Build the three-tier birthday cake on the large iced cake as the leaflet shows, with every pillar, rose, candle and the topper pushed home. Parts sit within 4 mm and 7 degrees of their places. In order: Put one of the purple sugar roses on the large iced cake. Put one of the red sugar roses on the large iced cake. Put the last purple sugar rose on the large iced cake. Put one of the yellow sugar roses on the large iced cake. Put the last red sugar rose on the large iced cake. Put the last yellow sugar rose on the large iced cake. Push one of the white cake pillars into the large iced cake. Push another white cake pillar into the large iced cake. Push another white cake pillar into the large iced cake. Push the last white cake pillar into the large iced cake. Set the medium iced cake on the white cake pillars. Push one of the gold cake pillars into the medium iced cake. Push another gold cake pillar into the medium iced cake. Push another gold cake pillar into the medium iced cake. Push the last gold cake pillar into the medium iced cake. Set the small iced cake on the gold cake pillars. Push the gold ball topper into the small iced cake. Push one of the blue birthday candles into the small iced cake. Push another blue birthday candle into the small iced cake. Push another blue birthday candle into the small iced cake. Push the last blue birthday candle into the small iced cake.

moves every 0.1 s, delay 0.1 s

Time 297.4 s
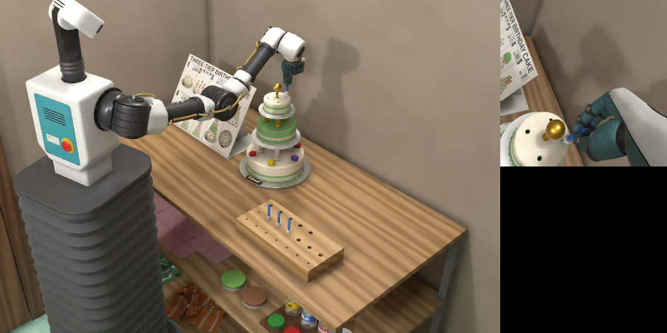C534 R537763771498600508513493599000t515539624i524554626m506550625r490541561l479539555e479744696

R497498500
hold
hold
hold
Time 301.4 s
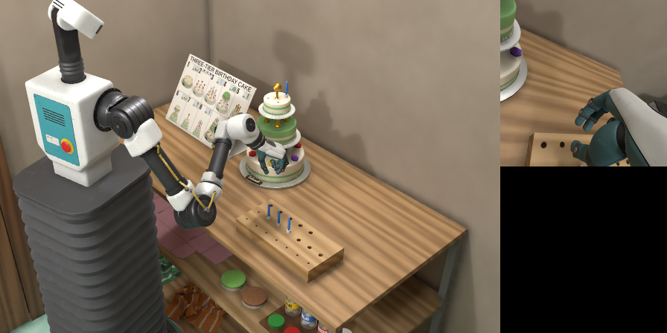C534 R522810691501600501597499522021t515529624i524565625m506565625r490540566l479539559e464793619

R494530470499514501500
R495526477499511501500
R496521484499508500500
R496516490499505500500
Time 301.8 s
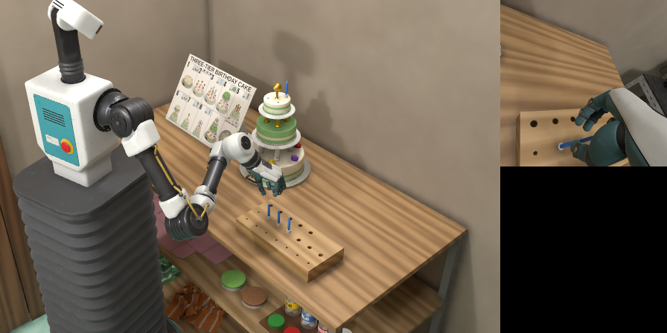C534 R521821680500600500600500507021t515529624i524565625m506565625r490540566l478539559e459792609

R498508496
hold
hold
R499499501
hold
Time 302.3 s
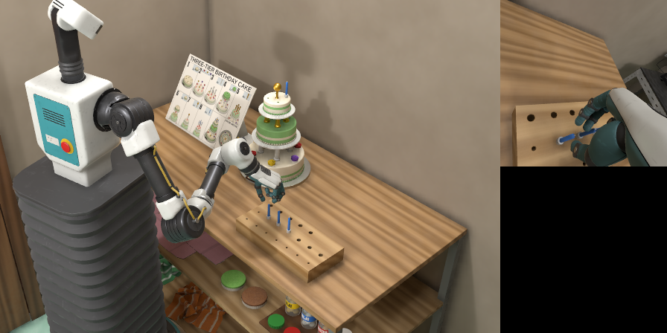C534 R520823679500600500600500505021t515529624i524565625m506565625r490540566l479539559e458793608

hold
hold
R500499502
hold
R500499502
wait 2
R499510501t500502500i500497500m500497500
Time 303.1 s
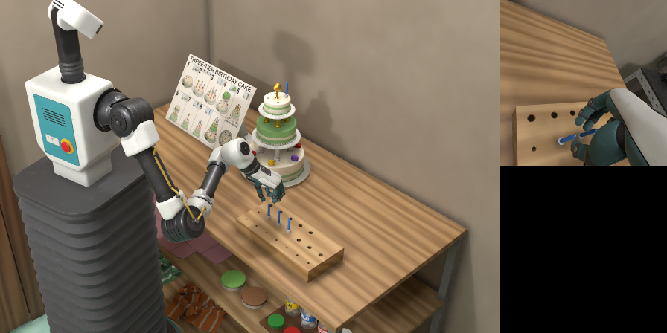C534 R521823679500600500600500505021t515529624i524565625m506565625r490540566l479539559e458793609

R499521500t500504500i500495500m500495500
R499523500i500495500m500495500
R500516501t500503501i500495500m500495500
R500508501t500503500i500495500m500495500
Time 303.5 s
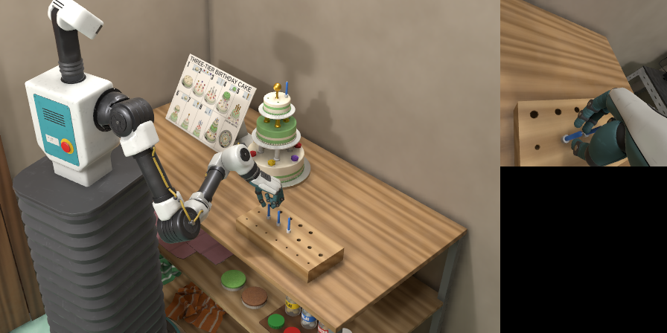C534 R521831679500600500600500505012t515533624i524560625m506560625r490540566l478539559e453796610

Rt500504500i500495500m500495500
Rt500505500i500495500m500495500
Rt500504500i500494500m500495500
Rt500504500
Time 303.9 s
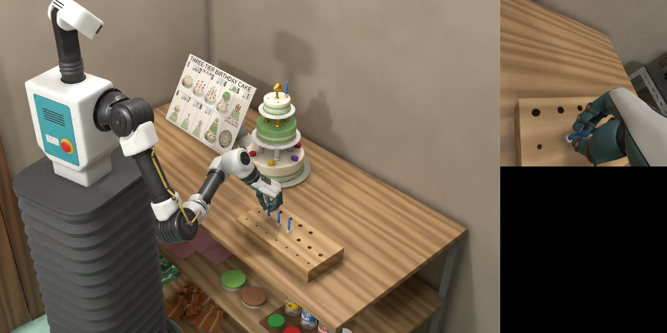C534 R521832679500600500600500505003t515536624i524555626m506554625r490540566l479539559e453796610

Rt500502499i499498499m500499499
R499499501t500505498m500499498r500501498l500500499
R499494501r500500497l501500497
R499486501t500506499i500496499m500496499
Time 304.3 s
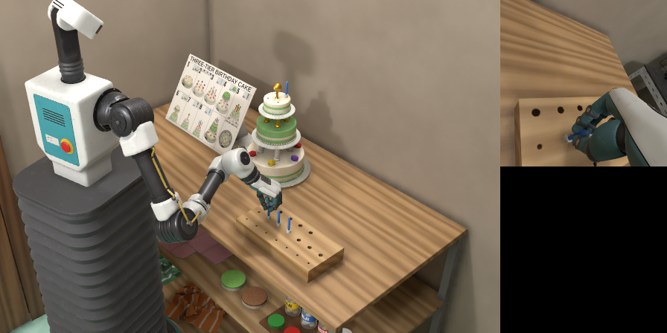C534 R521832679500600500600500505000t515538624i524552626m506553625r490540565l478539559e453796610

R500474503r500500497
R500464506l500501498
R501456513
R502451523r499501499
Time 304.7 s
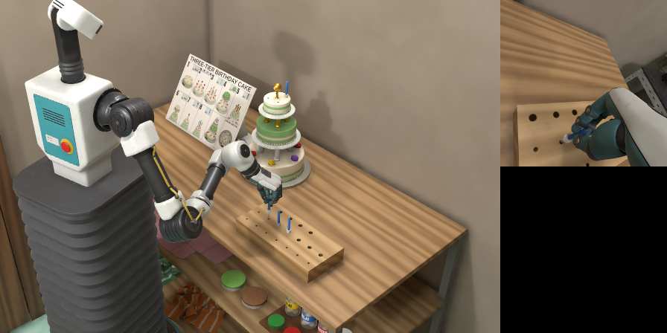C534 R521824680500600500600500505000t515539625i525551626m506551625r491540562l479539556e457794610

R503451533
R503453539
R503455543
R503457544
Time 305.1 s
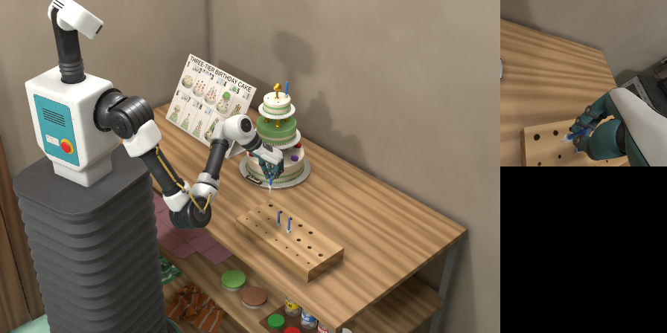C534 R522803693500600500600500505000t515539625i525551626m506551625r490541561l479540555e462797638

R504459546
R504460546
R504461547
R504462548
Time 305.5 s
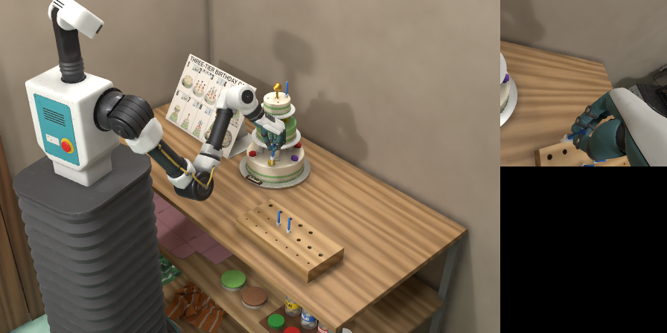C534 R524787711499600500600501505000t515539625i525551626m506551625r490541561l479540555e461791669

R504464548
R504464550
R503467549
R504467551
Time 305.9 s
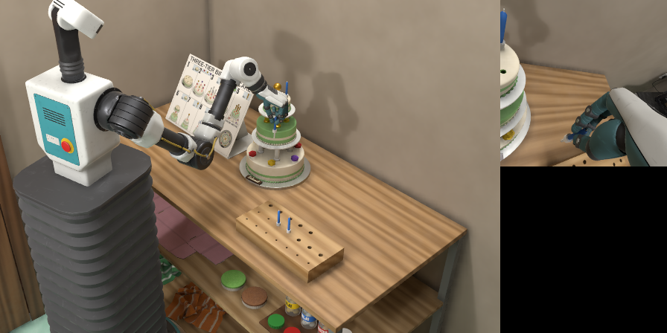C534 R526773731499600499600501505000t515539625i525551626m506551625r490541561l479540555e460776691

R504470550
R504472548
R503478543
R502483538
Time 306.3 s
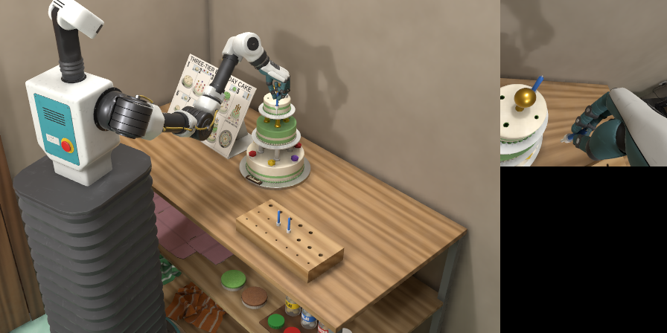C534 R528762751499600499600501504000t515539625i525551626m506551625r490541561l479540555e460758704

R501491530
R501498522
R500502513
R499502506
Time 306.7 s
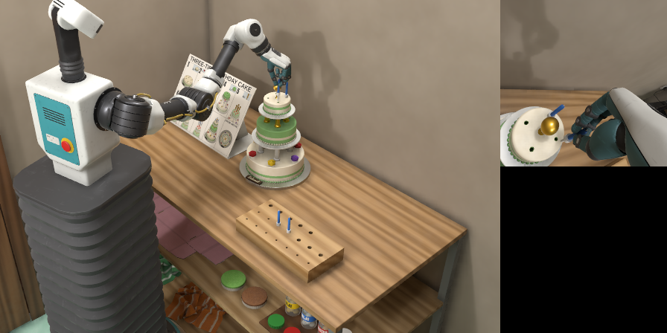C534 R529760763499600499600501504000t515539625i525551626m506551625r490541561l479540555e460750708

hold
hold
hold
hold
hold
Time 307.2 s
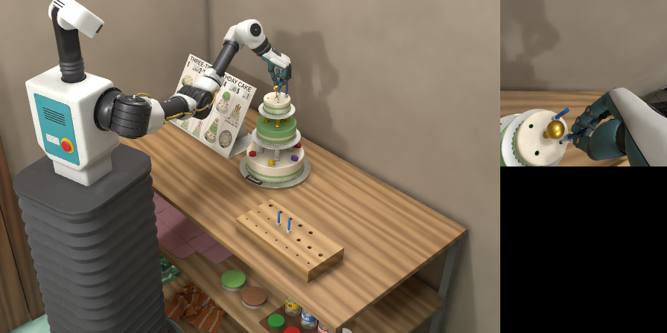C534 R529760764500600500600500504000t515539625i525551626m506551625r490541561l479540555e459750708

R498497498
hold
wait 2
R497501499500500498500
R496503498500500497500
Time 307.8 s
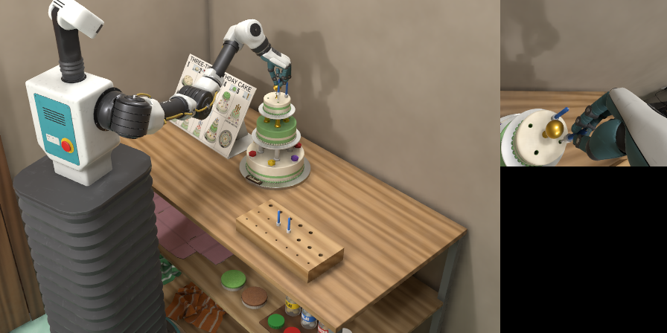C534 R529760763500600500600500505000t515539625i525551626m506551625r490541561l479540555e459750708

R496506499
R497506499
R498504500500500499500
hold
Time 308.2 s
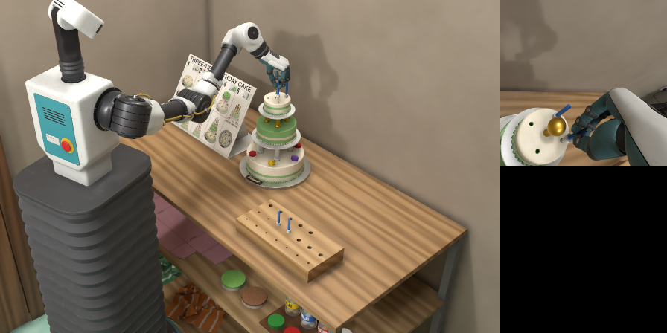C534 R528762763502600500600498505000t515539625i525551626m506551625r490541561l479540555e458753707

hold
hold
R498507499
R499514499
R499512499
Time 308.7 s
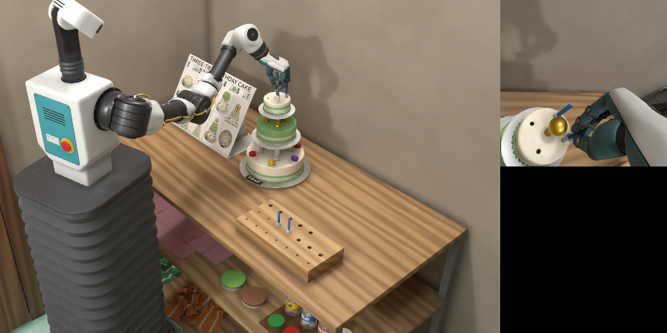C534 R528765763503600500600497505000t515539625i525551626m506551625r490541561l479540555e457756707

hold
hold
Ri499498499m500498499
R498498500t500502499i499500500m500501500r500500501l500500501
